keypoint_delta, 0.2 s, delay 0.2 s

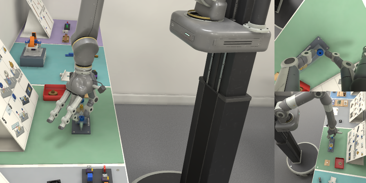R -147 666 1163, -1 100 0, -62 0 -79, 27, tips 0 -26 176, 30 124 158, 0 24 178, -30 124 158. Camera 1502, 4 43 90, 100 -10 0

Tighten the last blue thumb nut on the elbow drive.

R500500500462500514540500487t500500500i500500500m500500500r500501499
